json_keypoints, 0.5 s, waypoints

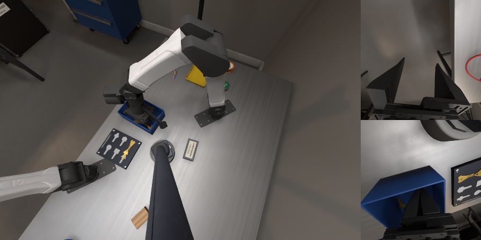R 139 3 18, -10 16 -98, -53 83 19, 0. L 69 629 107, 5 -3 -100, -98 -18 -5, 75. Camera -110 -25 619, 32 -16 -93, -45 -89 0
{"right": {"points": [151.1, -16.2, 135.9, 144.7, -5.4, 16.1, 134.1, 11.2, 19.9]}, "left": {"points": [62.9, 632.4, 226.4, 22.5, 620.9, 104.4, 115.9, 637.8, 108.9]}}

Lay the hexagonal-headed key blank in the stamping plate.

{"right": {"points": [171.2, -16.4, 137.3, 169.5, -13.9, 16.9, 159.3, 3.2, 19.1]}, "left": {"points": [62.6, 631.5, 225.7, 22.2, 620.6, 103.6, 115.6, 637.4, 108.2]}}
